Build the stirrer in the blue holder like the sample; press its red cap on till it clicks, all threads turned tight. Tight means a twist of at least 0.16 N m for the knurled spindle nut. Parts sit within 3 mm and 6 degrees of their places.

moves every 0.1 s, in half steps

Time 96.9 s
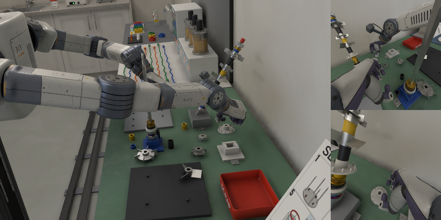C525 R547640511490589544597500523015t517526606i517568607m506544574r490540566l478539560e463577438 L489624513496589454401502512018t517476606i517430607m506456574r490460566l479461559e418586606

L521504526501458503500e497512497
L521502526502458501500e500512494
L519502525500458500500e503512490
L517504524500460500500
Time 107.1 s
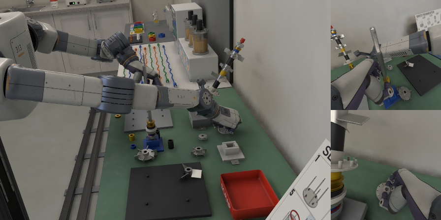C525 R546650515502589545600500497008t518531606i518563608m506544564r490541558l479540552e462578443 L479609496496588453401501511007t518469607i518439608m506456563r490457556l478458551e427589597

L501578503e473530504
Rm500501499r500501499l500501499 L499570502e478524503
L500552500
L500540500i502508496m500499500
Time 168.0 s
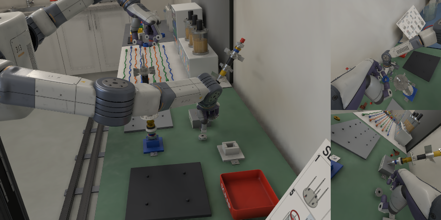C525 R523641501500600500510500599020t517523606i517571607m507543574r490540566l479539560e464575425 L482565503493599486410500544008t517470606i518438607m507456568r490459560l478460555e431526598

L496502494498500499500
L491502482496500499500
L486504472495500496500
L485506468493500496500
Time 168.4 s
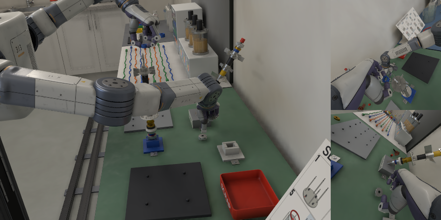C525 R524641501500600500510500599020t517523606i517571607m507543574r490540566l479539560e464575425 L480566500494599484410502544007t518469606i518438607m507456568r490459560l478460555e432526597

L487508475495500496500
L492510485
L497514495
L500516500
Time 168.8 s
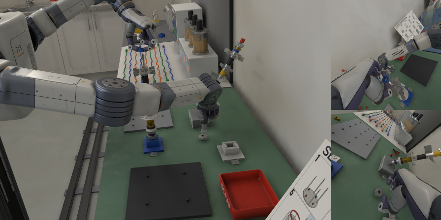C525 R523641501500600500510500599020t517523606i517571607m507543574r490540566l479539560e464575425 L479568497496598482410504544007t518469606i518438607m507456568r490459560l478460555e433527596

L500516500
L500516500
L500522500
L500532500
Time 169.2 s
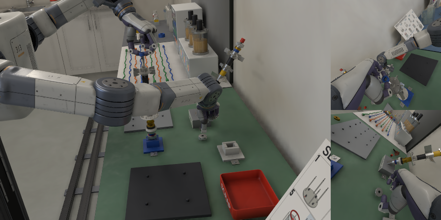C525 R523641501500600500510500599020t517523606i517571607m507543574r490540566l479539560e464575425 L479571497496598482410504544007t518469606i518438607m507456568r490459560l478460555e434528596

L500538500e501508503
L500536500e502508501
L500528500
L500524500t501498499i500502500
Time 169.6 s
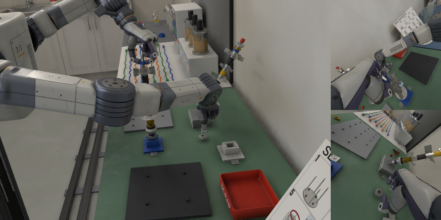C525 R524641501500600500510500599020t517523606i517571607m507543574r490540566l479539560e464575425 L479578497496598482410504544007t518469606i518438607m507456568r490459560l478460555e434531597

L499516502t500499500i500501500
L499508502t499500500i500500499
L500502500t499503500i500498499
Lt500504500i500497499
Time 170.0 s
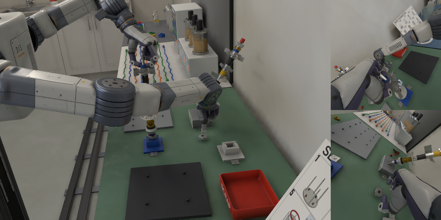C525 R523641501500600500510500599020t517523606i517571607m507543574r490540566l479539560e464575425 L478580497496598482410504544008t517470606i518437607m507456568r490459560l478460555e435532597

Li500498500
Lt500501500i500498500m500500501r500500501l500500501
Lm500501503r500501503l500500502
Li500499501m500501505r500502503
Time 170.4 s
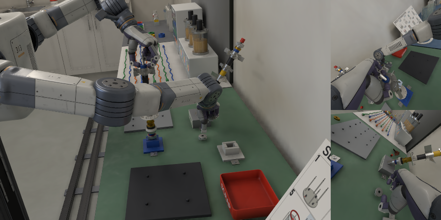C525 R524641501500600500510500599020t517523606i517571607m507543574r490540566l479539560e464575425 L479580497496598482410504544012t517473606i518434607m507456570r490459562l478460556e435532597

Li499499501r500501503l500500502
Lm500500503r500500502
Lr500500502l501500502
L501498503
L504490508r500500501
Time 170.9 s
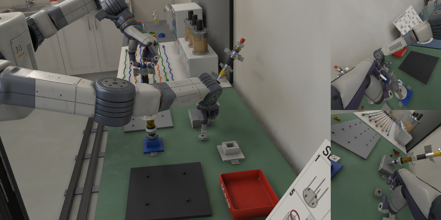C525 R524641501500600500510500599020t517523606i517571607m507543574r490540566l479539560e464575425 L479580497496598482410504544012t517473606i517433608m507457574r490460565l479460559e435532597

L509482518l500501501
L515474532
L518474543
L513482550500504500500
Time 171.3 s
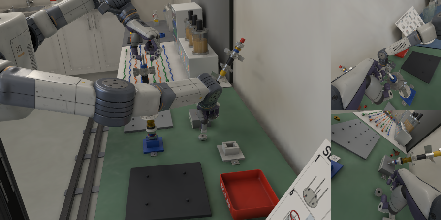C525 R524641501500600500510500599020t517523606i517571607m507543574r490540566l479539560e464575425 L481576502496598482410504544012t517473606i517433608m507457574r490460566l478461560e431532600

L504496552500508500500
L491514554499518502500
L479528552499526502500
L470540555501534504500e452534543
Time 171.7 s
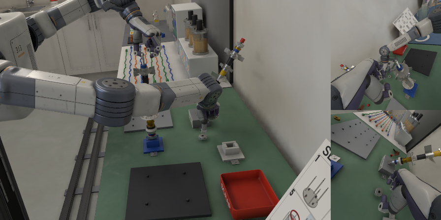C525 R524641501500600500510500599020t517523606i517571607m507543574r490540566l479539560e464575425 L480577513493598482416504554012t517473606i517433608m507457574r490460566l478461560e424537608

L465548558501538504500
L461550561501540504500
L461552563499540504500
L463550562499540504500
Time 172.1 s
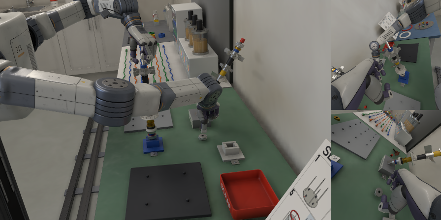C525 R524641501500600500510500599020t517523606i517571607m507543574r490540566l479539560e464575425 L472587525486598485432502574012t517473606i517433608m507457574r490460566l478461560e414545616

L463552562501540504500
L462554559501540504500
L463556557501540504500t500502500i500498500
L462560553501542504500
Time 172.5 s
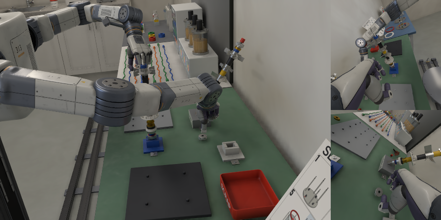C525 R523641501500600500510500599020t517523606i517571607m507543574r490540566l479539560e464575425 L464598537480597489454501589013t517473606i517433608m507457574r490460566l478461560e406551620

L463562551501542504500
L462564547501540504500e488514505
L463566543501540504500
L462570538501540503500
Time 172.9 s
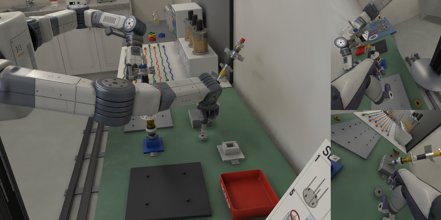C525 R524641501500600500510500599020t517523606i517571607m507543574r490540566l479539560e464575425 L457610547475597495481500598015t517475606i517431608m507457574r490460566l478461560e403555621

L465572537501540503500
L464574535501540504500
L464574533501540504500
L465572529499540504500
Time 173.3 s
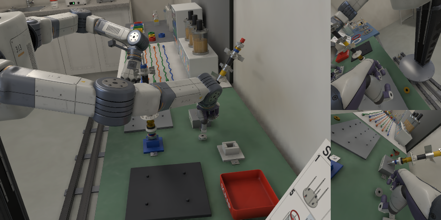C525 R523641501500600500510500599020t517523606i517571607m507543574r490540566l479539560e464575425 L449625554472596503508499600015t517475606i517431608m507457574r490460566l478461560e403560621

L468570528499536504500e515518492
L472566522501526503500e513514494
L476558515502514501500e505510497
L482546509500506500500
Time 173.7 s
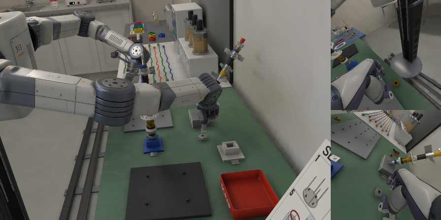C525 R523641501500600500510500599020t517523606i517571607m507543574r490540566l479539560e464575425 L443638559472596508527500596015t517475606i517431608m507457574r490460566l478461560e405563620

L490534505500502500500
L495518503
hold
hold
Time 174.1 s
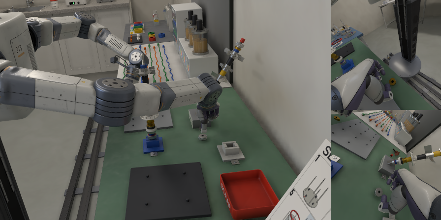C525 R524641501500600500510500599020t517523606i517571607m507543574r490540566l479539560e464575425 L442642559472596508527500596015t517475606i517431608m507457574r490460566l478461560e405564620

hold
L492514499
L485528501
L480538504
L482536503
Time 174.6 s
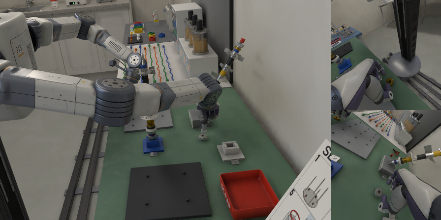C525 R524641501500600500510500599020t517523606i517571607m507543574r490540566l479539560e464575425 L440647560472596508527500596015t517475606i517431608m507457574r490460566l478461560e405566620

L489532503
L494526500
L498520499
L500516500
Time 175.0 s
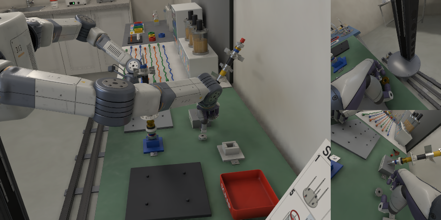C525 R524641501500600500510500599020t517523606i517571607m507543574r490540566l479539560e464575425 L438652560472596508527500596015t517475606i517431608m507457574r490460566l478461560e405568619

L500510500
hold
hold
Lt500495501i500504501
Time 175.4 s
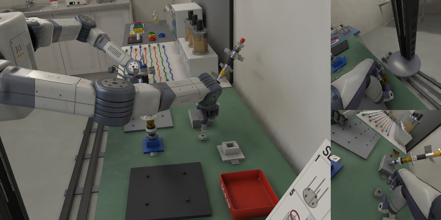C525 R523641501500600500510500599020t517523606i517571607m507543574r490540566l479539560e464575425 L438653560472596508527500596015t518474606i517432607m507457574r490460566l478461560e405568619

hold
Li500504501
Li500505500
Lt499501499i500502499
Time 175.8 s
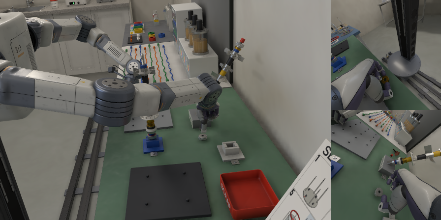C525 R523641501500600500510500599020t517523606i517571607m507543574r490540566l479539560e464575425 L438653560472596508527500596010t518471607i518436608m507457574r490460566l478461560e405568619

Lt499499499i500503499m500500497r500500498l501499498
Lr500500497
Lt499497500i500503500m500500497l501500497
Lm500500497r500500497l500500498
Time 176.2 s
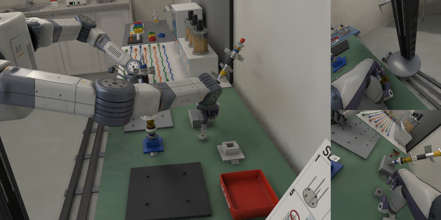C525 R523641501500600500510500599020t517523606i517571607m507543574r490540566l479539560e464575425 L438653560472596508527500596010t518471606i518436607m507457571r490460563l479461557e405568619

L499496502
L499488502i501504499m500500497r500500497l500500498
L500474500500496500500t500497499i501505498m500500497l500499498
L503464499500492500500r500499498l500499498
